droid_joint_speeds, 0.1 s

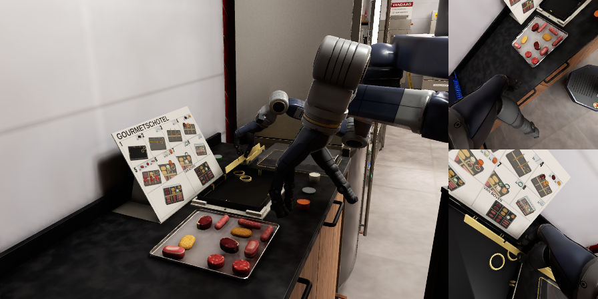R joints 98 51 -75 105 37 -73 24, 424 -498 102, 5 -3 -100, 86 -50 6, 0, tips 15 40 123, 23 53 125, 6 53 125, -10 41 59, -20 38 54. L joints -44 96 67 110 -88 -112 -99, 380 231 262, -30 22 -93, -76 53 37, 96, tips 15 12 123, 21 -106 124, 4 -106 125, -13 -107 122, -28 -104 102. Torso joints 669. Base. Camera 567 792 549, -5 -95 -31, -100 6 -3

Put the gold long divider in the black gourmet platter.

[-0.30, -0.25, -0.24, 0.48, -0.57, -0.39, 0.62, 1.00, 0.000, 0.000, 0.000, 0.000, 0.000, 0.000, 0.000, 0.000, 0.000, 0.000, 0.000, 0.000, 0.000, 0.000, 0.000, 0.00, -0.01, 0.02, 0.01, 0.02, 0.01, 0.00, 0.00, 0.000, 0.000, 0.000, 0.000, 0.000, 0.000, 0.000, 0.000, 0.000, 0.000, 0.000, 0.000, 0.000, 0.000, 0.000, 0.006, 0.000, 0.000, 0.00]
